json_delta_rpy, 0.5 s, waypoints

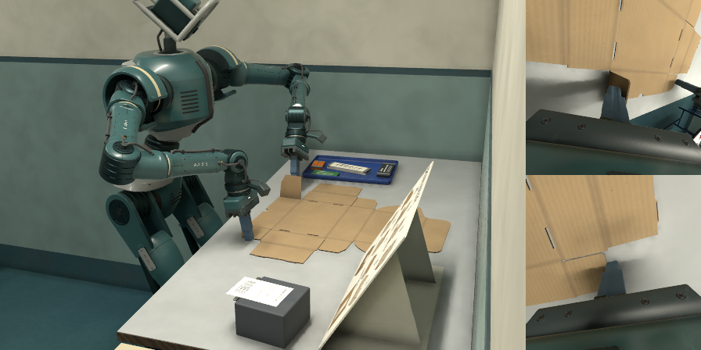R 401 -224 14, 18 1 -98, 6 -100 0, 0. L 381 116 57, 18 -50 -85, -4 -86 50, 0. Base. Camera 1124 -1503 699, -44 83 -33, 89 46 -3

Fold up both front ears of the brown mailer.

{"right": {"position": {"x": -0.5, "y": 1.8, "z": 0.0}}, "left": {"position": {"x": 2.6, "y": -51.6, "z": -27.7}, "rotation": {"roll": 9.0, "pitch": 0.6, "yaw": 1.6}}, "base": {"forward": 0.1, "left": 0.2, "turn_left": 0.0}}
